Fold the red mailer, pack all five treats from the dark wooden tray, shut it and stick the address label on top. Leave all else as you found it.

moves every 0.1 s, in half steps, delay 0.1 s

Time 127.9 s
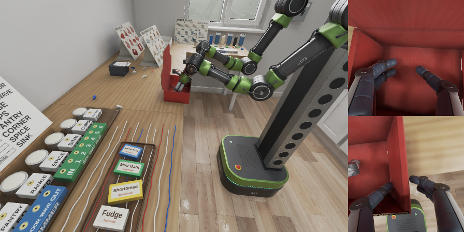C538 R525617497466594505514499599039t500465645i512514645m488529646e628592514 L505621462454588494513514598041t500530645i512472647m488472647e608586420

Rt500505500i500497500m500497500
L503522500t500513502
Rt500505499i500497500m500497500
Rt500506499i500497500
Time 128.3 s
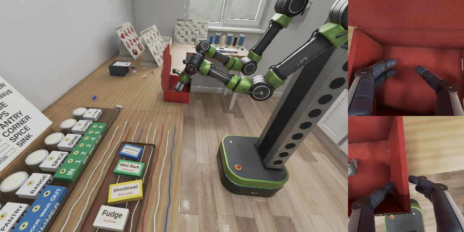C538 R525617498466594507514498599035t500467645i512513646m488526646e628592514 L505620462454588494513514598040t500529646i512472647m488472647e608586420

Rt500507499i500496499m500497500 L500500500500500500500
Rt500508499i500495499m500497500
Ri500494498m500496499
Rt500508498i500491497m500495499 L501502502t500509501
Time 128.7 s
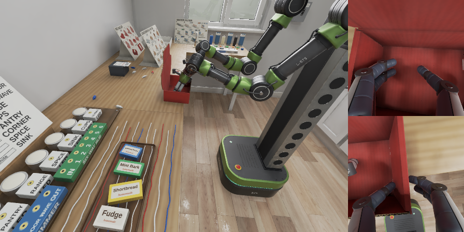C538 R525618498466594507514498599030t500470645i512512646m488523646e628592514 L505620462454588495513513598045t500534647i512472647m488472647e608586420

Rt500508498i500490497m500495499 Lt500506501
Rt500508498i500489496m500495499 Lt500504500
Rt500508498i500488496m500496499 Lt500502500
Rt500508498i500486495m500496499 Lt500500499
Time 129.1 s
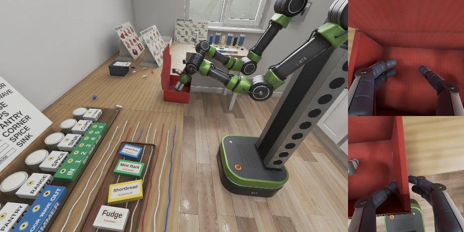C538 R525617498466594507514498599023t500474644i512511646m488518645e628592514 L505620462453588494513513598047t500536647i512472647m488472647e608586420

Rt500509498m500496499 L504508499497500500500t500499500
Rt500510498i500485494m500496499 L506520498493500498500t500498500
R502498496502498499500t500511497i500484493m500496499 L506528498492500496500t500497500
Rt500512497i500482493m500496499 L506530495t500496500
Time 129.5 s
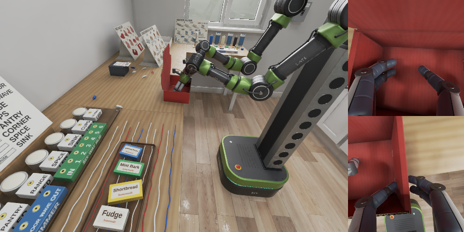C538 R525617498466594507514498599020t500475644i512511646m488513643e628592514 L505620463453588494513514598045t500534646i512472647m488472647e608586420

R500500497t500513496i500481492 Lt500496500
Rt500514496i500479491m500496499 Lt500496500
Rt500515496i500478491m500495499
Lt500496500
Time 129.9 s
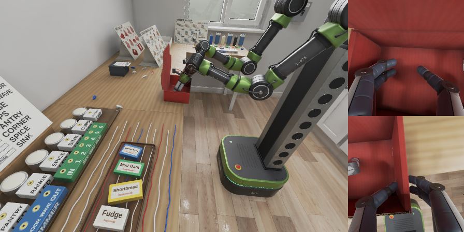C538 R525617498466594507514497599018t500476644i512511647m488512643e628592514 L505620464453588494513514598043t500532645i512472647m488472647e608586420

Rt500516495i500477489m500494498
Lt500496500
Rt500517494i500476488
Rt500518493i500475487m500493497 Lt500496501
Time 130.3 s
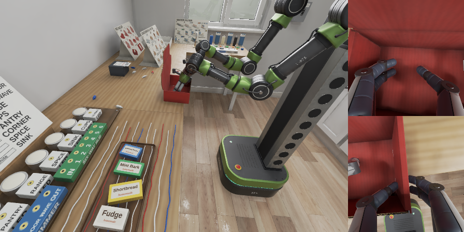C538 R525617498466594507514497599017t500476644i512510647m488511644e628592514 L505621464453588494513514598041t500530645i512472647m488472647e608586420

Lt500496501
Rt500520493i500474487m500493497
hold
Rt500521492i500473485m500492496
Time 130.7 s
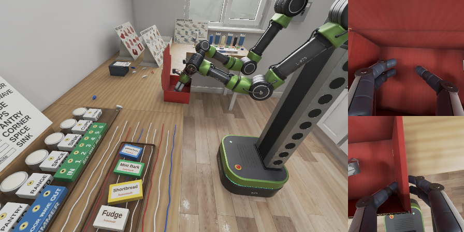C538 R525617498466594507513497599016t500477644i512510647m488511643e628592514 L505621463454588494513514598039t500528645i512472647m488472647e608586420

hold
Rt500522491i500472484m500491496 Lt500498502
Lt500499502
Rt500524491i500471484m500490496
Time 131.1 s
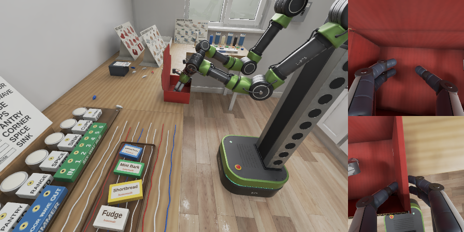C538 R525617498466594507514497599015t500478644i512509646m488510643e628592514 L505621464454588494514514598039t500528645i512472647m488472647e608586420

Rt500523491i500471483
Rt500524490i500469482m500488495 Lt500500501
Rt500522490i500468481m500487494
Lt500503502
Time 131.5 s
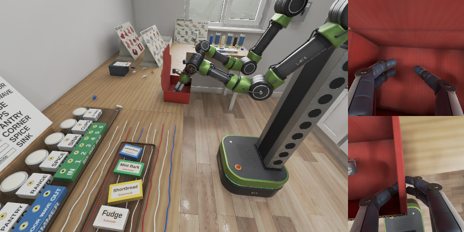C538 R525618498467594507514497599003t500484642i512504645m488505641e628592514 L505621463454588494514514598037t500526645i512472647m488472647e608586420

Rt500521490i500469481m500489495 Lt500504502
hold
Lt500505502
Lt500506502
hold
Lt500507502
L504526492
Lt500508502
hold
Rt500517494i500476486m500492497 Lt500508502
Rt500506498i500491496m500497499 Lt500509502
Rt500499500i500501500m500501500
Rt500498500i500502500m500502500
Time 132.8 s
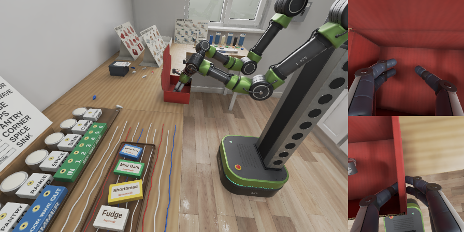C538 R525618498467594507514497599005t500483643i512505646m488505642e628592514 L505621463454588493513514598038t500527645i512472647m488472647e608586420

Rt500497500i500502500m500503500 Lt500510502
Rt500496500i500503500m500503500
Rt500488501i500520499m500517502
Rt500489502i500524499m500521503
